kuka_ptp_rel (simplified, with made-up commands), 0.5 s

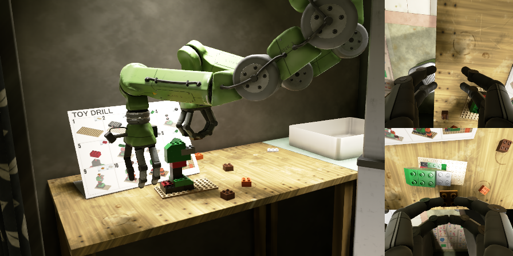R joints -36 -6 52 62 127 143 -86, 413 62 179, -7 3 -100, -40 -92 0, 16, tips 18 -16 131, 18 17 131, -18 6 130, -18 -7 130. L joints 17 -33 74 54 141 117 -76, 421 300 120, 0 0 -100, 94 -35 0, 48, tips 18 31 146, 18 -32 147, -18 -32 147, -18 32 146. Torso joints 838. Base. Camera -233 901 427, 61 -77 -20, -79 -62 -4

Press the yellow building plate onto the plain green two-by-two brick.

R: PTP_REL {A1 0.56, A2 12.74, A3 -9.08, A4 -5.86, A5 3.93, A6 -5.50, A7 9.12}
R: GRIP(1.7)
R: SET_thumb({thumb_x 0.0, thumb_y 1.3, thumb_z -1.2})
R: SET_index({index_x 0.0, index_y -2.8, index_z -1.8})
R: SET_middle({middle_x 0.0, middle_y -2.9, middle_z -1.9})
R: SET_ring({ring_x 0.0, ring_y 2.6, ring_z -2.0})
L: PTP_REL {A1 0.01, A2 -0.28, A3 0.13, A4 0.22, A5 -0.01, A6 0.02, A7 -0.02}
L: GRIP(48.0)
